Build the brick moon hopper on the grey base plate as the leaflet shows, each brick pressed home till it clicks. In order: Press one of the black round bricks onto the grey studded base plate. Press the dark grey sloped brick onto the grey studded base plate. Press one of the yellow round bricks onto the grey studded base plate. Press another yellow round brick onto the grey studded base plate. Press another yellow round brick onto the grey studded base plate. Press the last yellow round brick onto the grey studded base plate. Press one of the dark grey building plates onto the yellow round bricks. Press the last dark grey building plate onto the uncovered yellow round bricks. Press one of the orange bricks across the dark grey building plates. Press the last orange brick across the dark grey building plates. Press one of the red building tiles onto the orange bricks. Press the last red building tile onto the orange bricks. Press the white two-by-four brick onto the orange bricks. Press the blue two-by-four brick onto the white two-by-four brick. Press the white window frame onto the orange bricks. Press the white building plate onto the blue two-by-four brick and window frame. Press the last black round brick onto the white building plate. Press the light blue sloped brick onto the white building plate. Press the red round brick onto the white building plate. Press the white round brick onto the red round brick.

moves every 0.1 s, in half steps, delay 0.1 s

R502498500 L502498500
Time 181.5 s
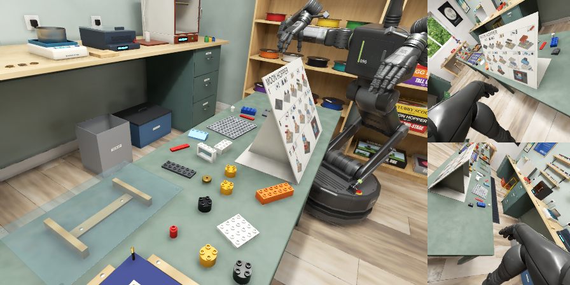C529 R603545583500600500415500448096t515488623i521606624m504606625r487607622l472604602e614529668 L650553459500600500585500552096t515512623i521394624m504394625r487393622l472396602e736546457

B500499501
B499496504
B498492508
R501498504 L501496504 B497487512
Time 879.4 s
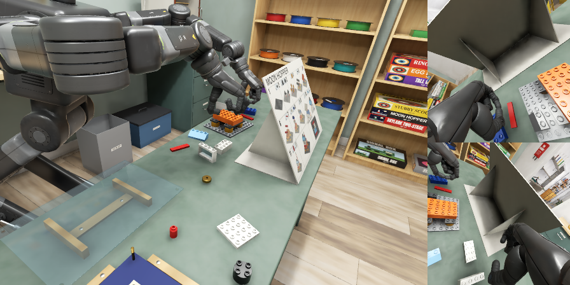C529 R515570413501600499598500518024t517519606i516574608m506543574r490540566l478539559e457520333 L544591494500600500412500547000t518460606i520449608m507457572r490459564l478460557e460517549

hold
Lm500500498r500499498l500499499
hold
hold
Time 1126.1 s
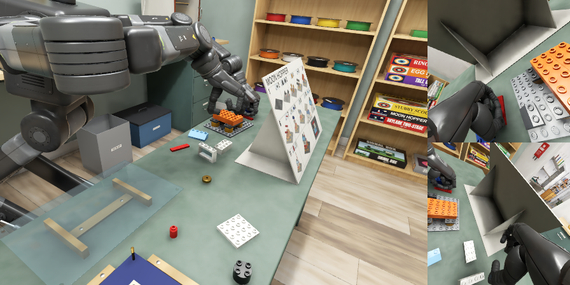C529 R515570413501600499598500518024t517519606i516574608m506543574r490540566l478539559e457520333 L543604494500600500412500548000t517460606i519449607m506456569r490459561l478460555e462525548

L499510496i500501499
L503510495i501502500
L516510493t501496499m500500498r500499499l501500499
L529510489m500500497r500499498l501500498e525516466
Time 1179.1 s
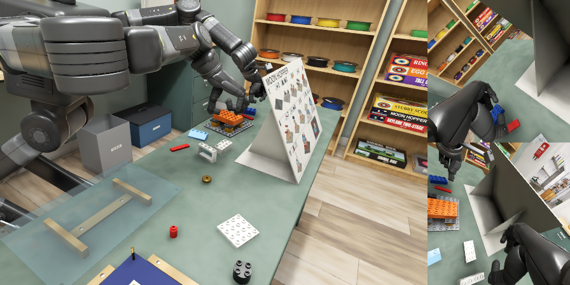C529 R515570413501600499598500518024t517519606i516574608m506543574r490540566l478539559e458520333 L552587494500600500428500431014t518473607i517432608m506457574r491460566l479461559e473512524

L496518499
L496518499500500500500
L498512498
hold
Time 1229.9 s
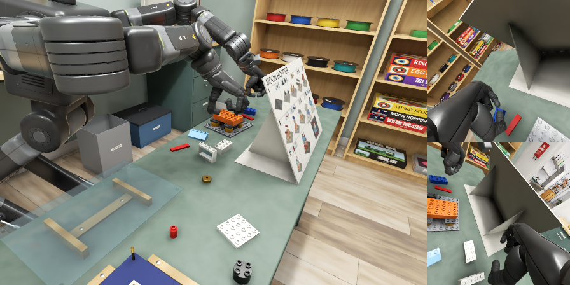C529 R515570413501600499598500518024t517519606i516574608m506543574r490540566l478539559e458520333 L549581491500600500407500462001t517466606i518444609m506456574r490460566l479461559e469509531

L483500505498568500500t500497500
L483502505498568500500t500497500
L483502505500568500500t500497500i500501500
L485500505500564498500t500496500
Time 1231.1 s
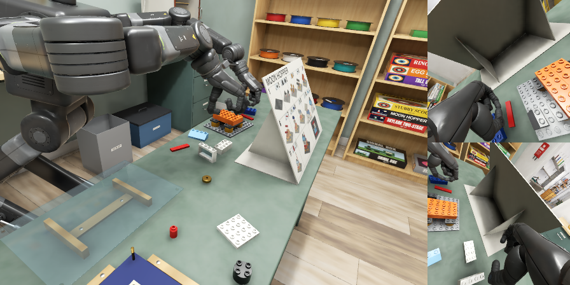C529 R515570413501600499598500518024t517519606i516574608m506543574r490540566l478539559e458520333 L544592494500600500413500550000t517460606i519449608m506456571r490460563l479461556e460520549

Lm500500498l500499499
hold
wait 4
L495512497
L496526497
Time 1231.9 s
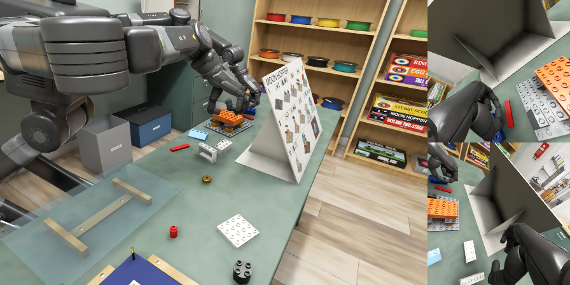C529 R515570413501600499598500518024t517519606i516574608m506543574r490540566l478539559e458520333 L544593494500600500413500550000t517460606i519449608m506456568r490459561l478460555e461521549

L496540497
L496542497
L495538497
L495528497i501501499e508518489
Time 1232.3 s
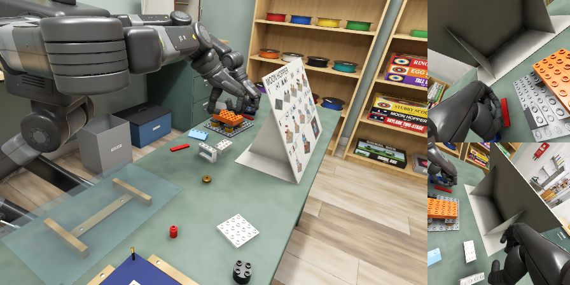C529 R515570413501600499598500518024t517519606i516574608m506543574r490540566l478539559e458520333 L544600494500600500413500550000t517460606i519449608m506456568r490459561l478460555e461524548

L495522497
L495518495
L499514494i500502499
L508510489i500502500
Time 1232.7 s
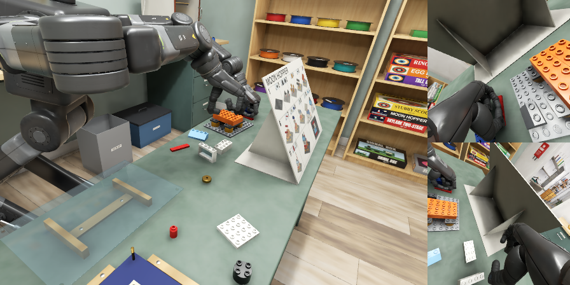C529 R515570413501600499598499518024t517519606i516574608m506543574r490540566l478539559e457520333 L544604494501600499413501550000t517460606i520449606m506456568r490459561l478460555e462525547

L523510484t501496499i500503500m500500498r499499498l500500499
L533510480l500500498
L528510481m500499498r500499497l500499498
L517510485m500499498
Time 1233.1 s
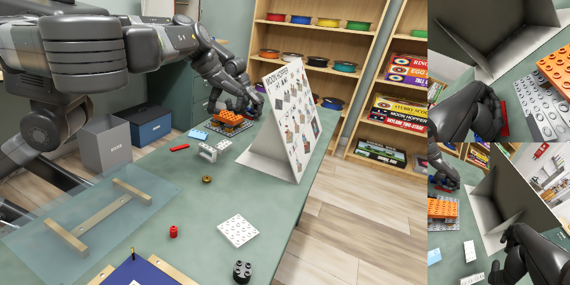C529 R515570413501600499598499518024t517519606i516574608m506543574r490540566l478539559e458520333 L549604492501600499413501550000t517461606i520450606m506456567r490458560l478460554e465527543

L505510493l501499499
L497506495
L494496499i500503499
L494484499i500502499
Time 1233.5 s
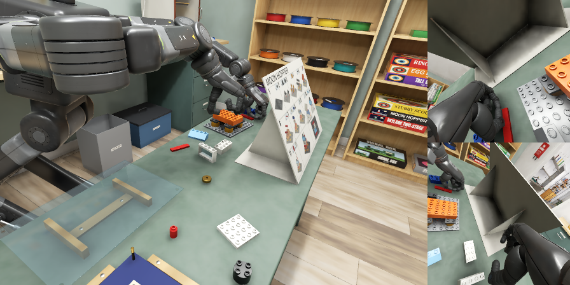C529 R515570413501600499598500518024t517519606i516574608m506543574r490540566l478539559e458520333 L552604490500600499413501550000t517461606i520450607m506455565r490458558l479458553e467529540

L494468499t501500500i500498500m500500502r500501501l500501501
L495456497t500507500i498489500r500500502l500500503e502486498
L495468497t500512501i498484500m500501504r500502507l500502505
Lt500512500i498486500m500500504l500501503
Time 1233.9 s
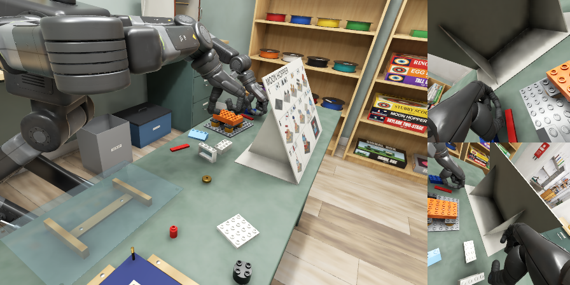C529 R515570413501600499598500518024t517519606i516574608m506543574r490540566l478539559e457520333 L552599490500600500413500550000t518462606i519446607m506455566r490458559l479459554e467526541

Lt500507500m500500503
Lm500500505r500500502l500500502
hold
L495496497
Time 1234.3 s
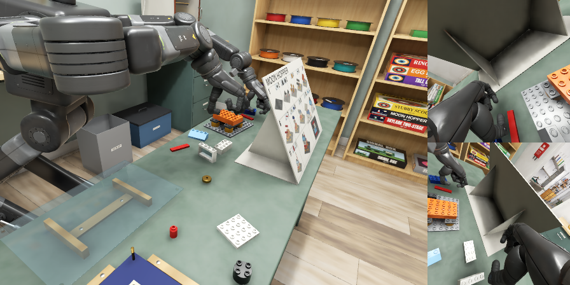C529 R515570413501600499598500518024t517519606i516574608m506543574r490540566l478539559e457520333 L552598490500600500413500550014t517473606i517433607m506456571r490460565l478460557e466524541

L495490497
L496474497500496500500
L496456497500486500500l501501501
L495450497500472500500
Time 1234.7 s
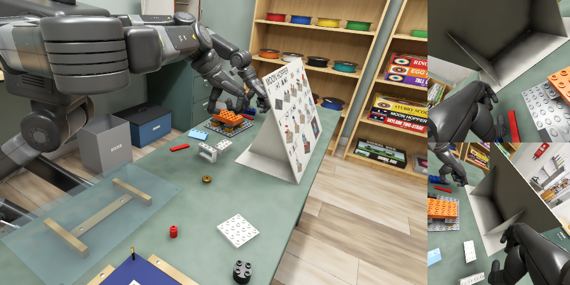C529 R515570413501600499598500518024t517519606i516574608m506543574r490540566l478539559e457520333 L552596490500600500413500549014t517473606i517432607m506456574r490460566l478460559e466523542

L493460496502456500500
L493478496502444500500
L495490495502436500500e515472466
L496498497500432500500e520482459
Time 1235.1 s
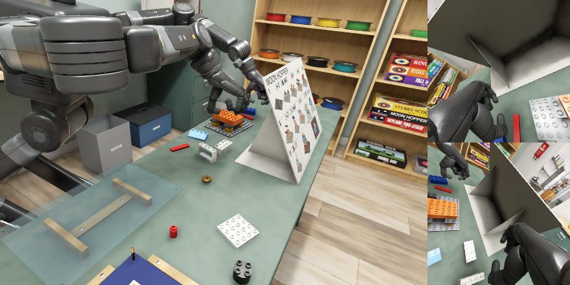C529 R515570413501600499598499518024t517519606i516574608m506543574r490540566l478539559e457520333 L552587490500600500403500524014t517473606i517432607m506456574r490460566l479461560e466515540

L496500497500432500500
L495500497500432500500
L495502497500432500500e525500448
L495502497500432500500
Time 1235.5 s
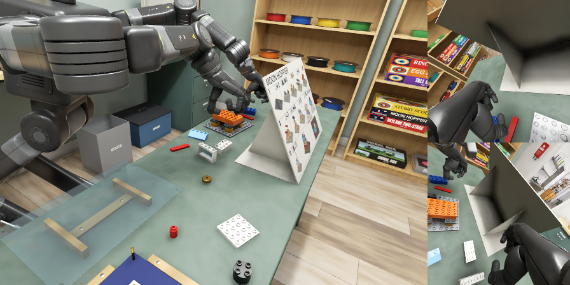C529 R515570413501600499598499518024t517519606i516574608m506543574r490540566l478539559e457520333 L551587490500600500403500478014t517473606i517432607m506456574r490460566l479461560e469511533

L495500497500436500500
L495502497500444500500
L496504497502460500500
L496510499502474500500
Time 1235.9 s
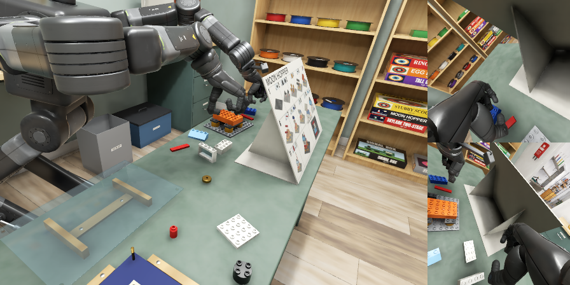C529 R515570413501600499598500518024t517519606i516574608m506543574r490540566l478539559e458520333 L551587490500600500421500438014t517473606i517432607m506456574r490460566l479461560e473510523

L496516499500488500500
L496520499
L496516499
L498510498
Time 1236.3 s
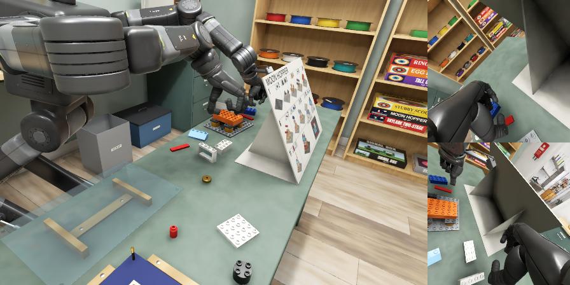C529 R515570413501600499598499518024t517519606i516574608m506543574r490540566l478539559e458520333 L551590490500600500429500429014t517473606i517432607m506456574r490460566l479461560e475513520

hold
hold
hold
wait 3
L496494499t500495500i500505500
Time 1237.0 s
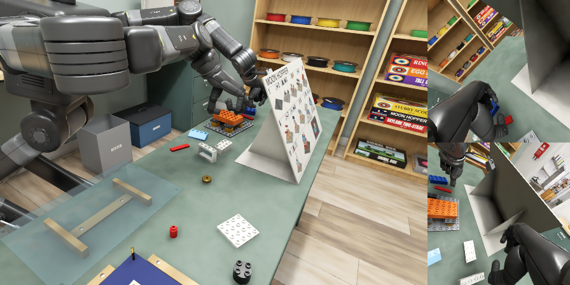C529 R515570413501600499598500518024t517519606i516574608m506543574r490540566l478539559e458520333 L551591490500600500429500429014t517473606i517432607m506456574r490460566l479461560e475513520

L496484499500502500500
L494464499500508500500
L492450500500520500500i500505500
L489454502500536500500t500499500
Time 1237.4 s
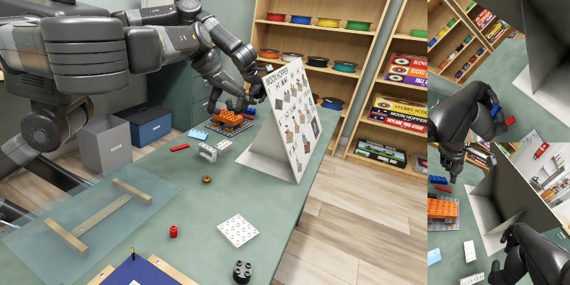C529 R515570413501600499598500518024t517519606i516574608m506543574r490540566l478539559e458520333 L551586490500600500427500432007t517469606i518437608m506456574r490460566l479461560e474512521

L487470504500550500500t500499500i500505500
L485486505500560500500t500497500i501505500
L485494505500566500500t500497500i501505500e472506562
L483500505500568500500t500496500i501505500e472512558
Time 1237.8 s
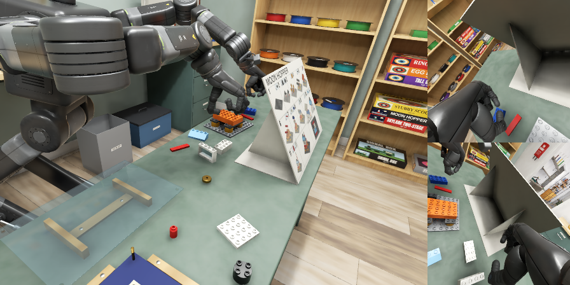C529 R515570413501600499598500518024t517519606i516574608m506543574r490540566l478539559e458520333 L549581492500600500407500462002t517466606i519443608m506456574r490460566l479461560e469508531

L483500503500568498500i500505500e473516554
L483500505500568498500t500497500i500504500e474522550
L483502505500568500500t500497500e480526541
L485502505500566500500t500497500
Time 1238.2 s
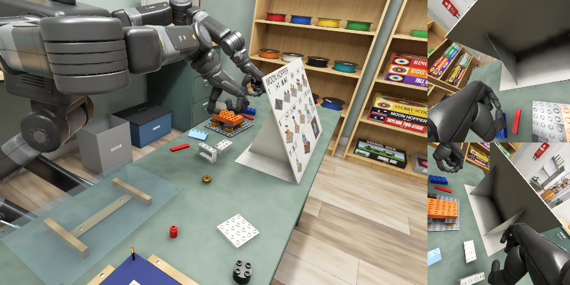C529 R515570413501600499598499518024t517519606i516574608m506543574r490540566l478539559e458520333 L546581493500600500400500509000t517463607i519448608m506456574r490460566l479461560e463509542

L485504503500560500500t500496500
L487512504500546500500t500495500
L487528502500534500500t500498498i500503498l500500499
L492548498500518500500t501498498i501504498m500500498r500500498l500500498
